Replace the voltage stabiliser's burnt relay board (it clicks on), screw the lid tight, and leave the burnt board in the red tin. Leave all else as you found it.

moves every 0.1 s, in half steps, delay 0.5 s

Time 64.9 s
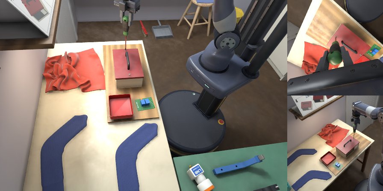C553 R490640471497600501596503473032e569553456

R501504497504384500500
R501504497502386499500
R502504499502386499500
R503504498503386501500
R503504498503384501500
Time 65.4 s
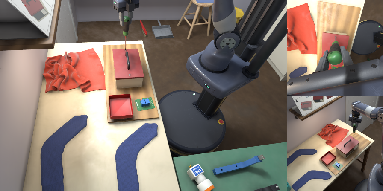C553 R489640470496600500569502572032e569553456

R503504498503386501500
R504504500503386501500
R504504500503386501500
R504504502503386501500
R504504502503386501500
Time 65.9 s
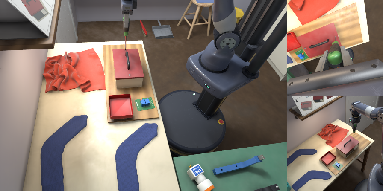C553 R490640469496600500469499595032e570553456

R504504502503392501500
R501504502502434499500
R500504500502476499500
hold
hold
